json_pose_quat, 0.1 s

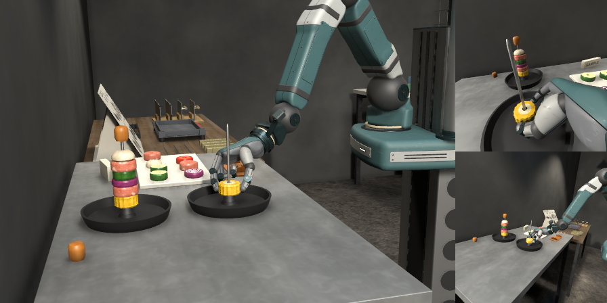R 523 374 893, 13 74 -66, 99 -17 0, 27, tips 15 18 124, 15 75 125, 6 45 63. Base. Camera 536 1433 1200, -1 -98 -21, -100 2 -3
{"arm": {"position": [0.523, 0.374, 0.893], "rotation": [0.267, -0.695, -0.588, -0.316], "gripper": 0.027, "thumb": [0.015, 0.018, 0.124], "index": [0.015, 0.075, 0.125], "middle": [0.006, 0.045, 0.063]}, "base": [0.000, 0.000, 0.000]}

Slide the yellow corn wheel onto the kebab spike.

{"arm": {"position": [0.523, 0.374, 0.892], "rotation": [0.268, -0.695, -0.588, -0.315], "gripper": 0.012, "thumb": [0.015, 0.023, 0.124], "index": [0.016, 0.069, 0.125], "middle": [0.006, 0.045, 0.062]}}
